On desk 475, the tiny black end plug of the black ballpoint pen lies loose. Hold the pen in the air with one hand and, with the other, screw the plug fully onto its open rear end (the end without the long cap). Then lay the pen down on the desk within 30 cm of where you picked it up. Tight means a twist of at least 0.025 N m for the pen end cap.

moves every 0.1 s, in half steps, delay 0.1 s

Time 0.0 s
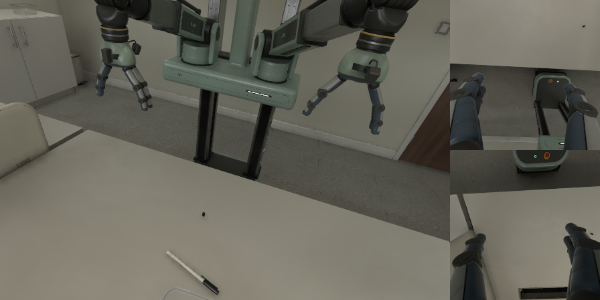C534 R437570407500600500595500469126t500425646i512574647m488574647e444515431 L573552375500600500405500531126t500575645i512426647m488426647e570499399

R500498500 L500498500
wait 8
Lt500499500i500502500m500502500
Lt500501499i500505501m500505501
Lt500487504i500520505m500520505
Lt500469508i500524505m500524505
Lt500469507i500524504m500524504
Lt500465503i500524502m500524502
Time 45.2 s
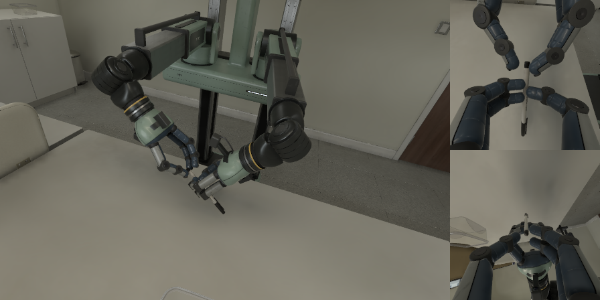C534 R488586360567571478541489591014t500484646i512515647m488515646e452543398 L495596358433571522531500595001t500510629i512492631m488492632e539551370

R501496502t500505500i500495500
Rt500505500i500495500m500495500
Rt500505500i500497500m500495500
R501498502t500505500i500500499m500495500
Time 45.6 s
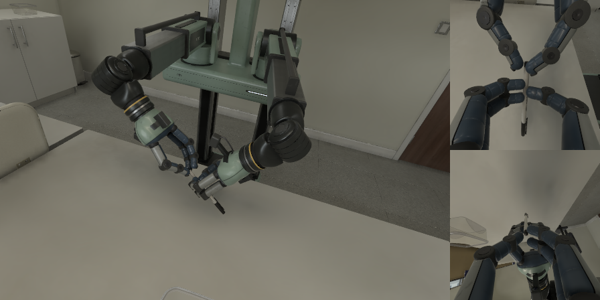C534 R488586360567571478541489591003t500490646i512511647m488510647e452543398 L495596358433571522531500595001t500510629i512492631m488492632e539551370

Rt500501499i500497499m500499500
Rt500504498i500494498m500498499
Rt500504497i500493498m500498498
Rt500503498i500495498m500499499
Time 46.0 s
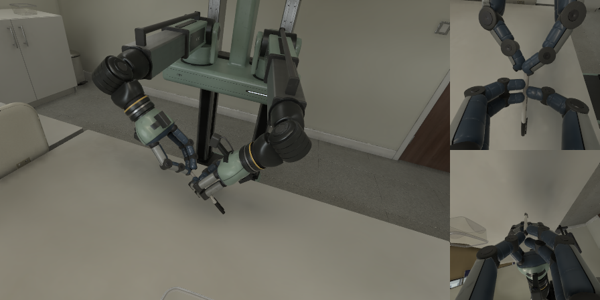C534 R488586360567571478541489591000t500492645i512510647m488506646e452543398 L495596358433571522531500595001t500510629i512492631m488492632e539551370

Rt500504498i500495498m500499499
Rt500504499
hold
hold
hold
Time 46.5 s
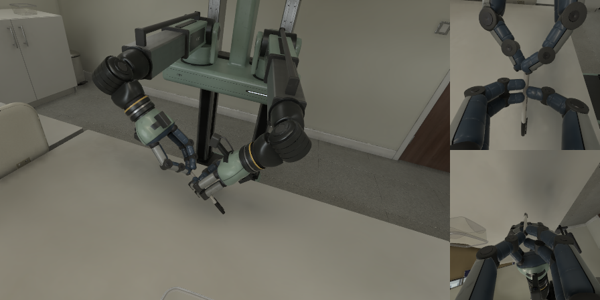C534 R488586360567571478541489591000t500493645i512510647m488504645e452543398 L495596358433571522531500595001t500510629i512492631m488492632e539551370

R498498501517518494500t500505498i500494498m500499500
R497498499535538489500t500506497i500493497m500498499
R496500497560562480500
R496500497578582476500t500506497
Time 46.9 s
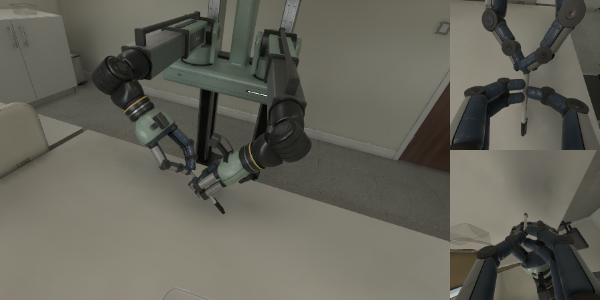C534 R488586360567571478551477583000t500493645i512509647m488504645e452543398 L495596358433571522531500595001t500510629i512492631m488492632e539551370

R495502498591594471500t500507497i500492497m500498499
R496502500596600468500t500508496i500491497m500497499
R496502500598604467500t500510495i500489496m500496498
R496502502599604469500t500511494i500488495m500495498
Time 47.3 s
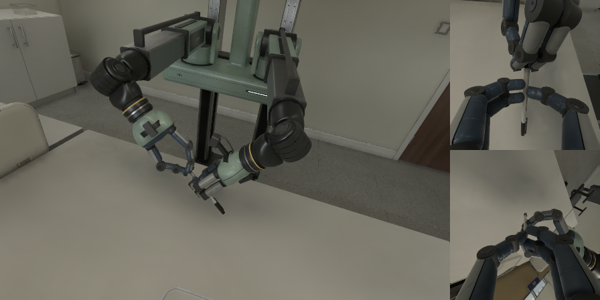C534 R488587360567571478574438528000t500493645i512509647m488503644e451543397 L495596358433571522531500595001t500510629i512492631m488492632e539551370

R496502502599604469500t500512494i500487495m500494498
R496502505599604469500t500514493i500486494m500493497
R496502505598604467500
R497502506598604467500
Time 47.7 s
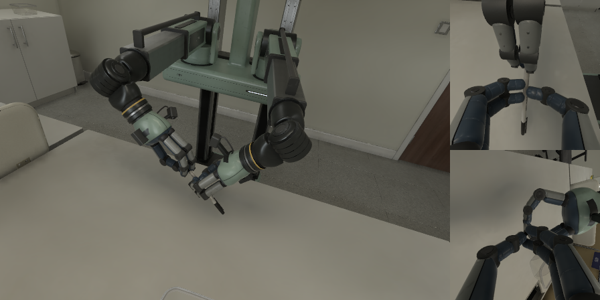C534 R487588360567571478555433450000t500494645i512509647m488501644e451544398 L495596358433571522531500595001t500510629i512492631m488492632e539551370

R498500505598604467500
R499500507599604469500
R501498506599604469500
R501498506598602467500
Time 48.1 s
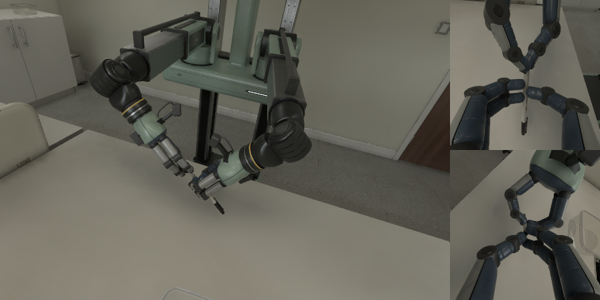C534 R487588361567571478501470405000t500494644i512509647m488501644e450544399 L495596358433571522530500595001t500510629i512492631m488493632e539551370

R503496505591596471500
R503496505583588473500
R502496504578580476500
R502496504573578476500
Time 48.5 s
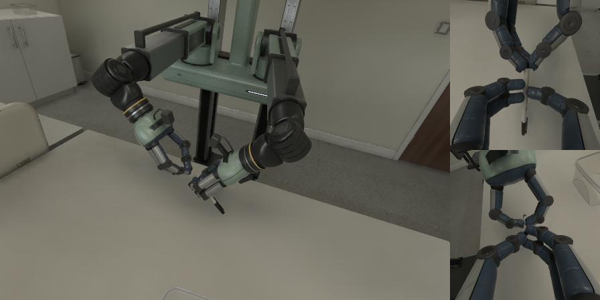C534 R487588362567571478451521416000t500494645i512509647m488501644e451544399 L495596358433571522530500595001t500510629i512492631m488493632e539551370

R502496504573576476500
R504494503571576477500
R503494501571576477500
R503494501571574477500
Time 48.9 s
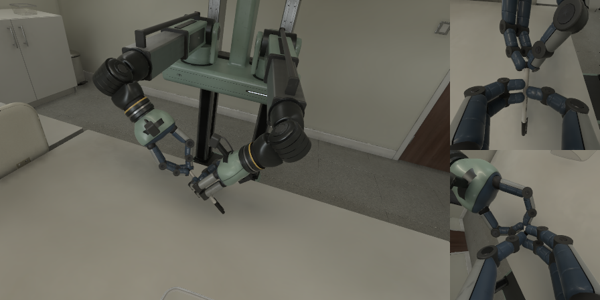C534 R488588362567571478428556458000t500494645i512509647m488501644e451544400 L495596358433571522530499595001t500510629i512492631m488493632e539551370

R502494499566568479500
R502496499556560482500
R500496500539540489500t500513494i500485493
R501496502521522493500
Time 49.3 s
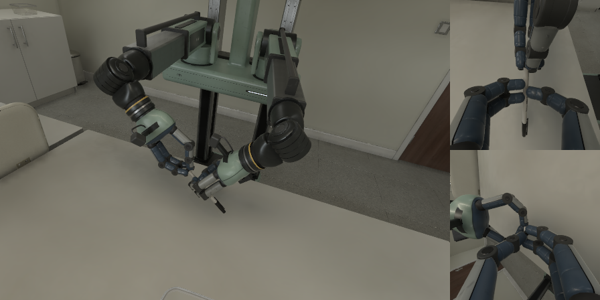C534 R488587362567571478429570508000t500494644i512509647m488501644e452543400 L495596358433571522530500595001t500510629i512492631m488493632e539551370

Rt500510495i500487494m500496498
Rt500506498i500491496m500499500
Rt500504498m500501500
Ri500492496
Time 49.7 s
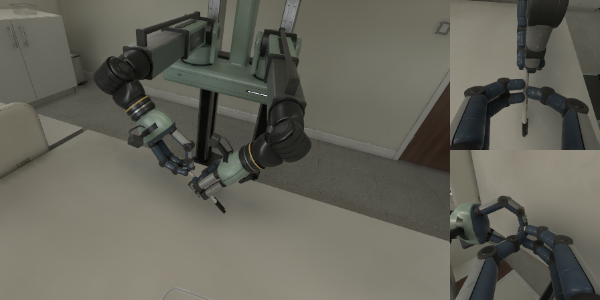C534 R488587362567571478431571517000t500494645i512509647m488502645e452543400 L495596358433571522531500595000t500510629i512492631m488493632e539551370

Rt500503499i500496499
Rt500501500i500500501m500499500
Rt500498500i500502500m500501500
Rt500496499i500504499m500503500
Rt500492500i500507499m500508501
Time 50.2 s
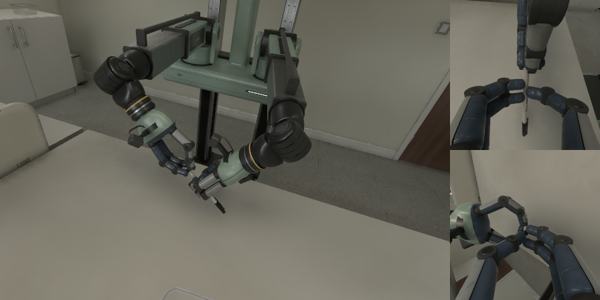C534 R488587362567571479431571517000t500493646i512510648m488503645e452543400 L495596358433571522531500595001t500510629i512492631m488493632e539551370

Rt500491500i500507499m500509501
Rt500494501i500503500m500508502
Rt500498500m500505501
Ri500498500m500503501
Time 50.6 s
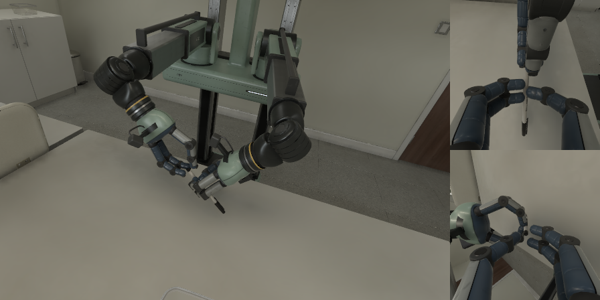C534 R488587362567571479431571517013t500484645i512517646m488511646e452543400 L495596358433571522531500595001t500510629i512492631m488493632e539551370

hold
R492492502i500499500
R480480506m500501500
R457464513498500501500
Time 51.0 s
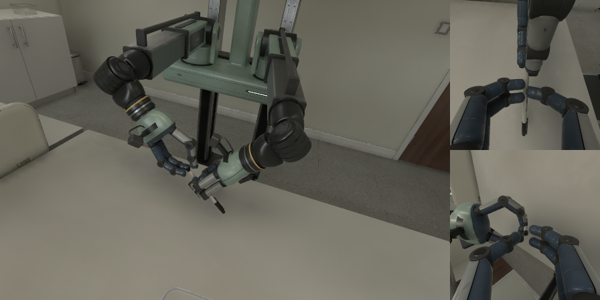C534 R488587362567571479431571517013t500484645i512515646m488514646e452543400 L495596358433571522531500595001t500510629i512492631m488493632e539551370

R431446522498498501500
R408436532 L498500501498500496500
R392436535 L498506501495502491500
R392442535500500500500 L498514501490504480500
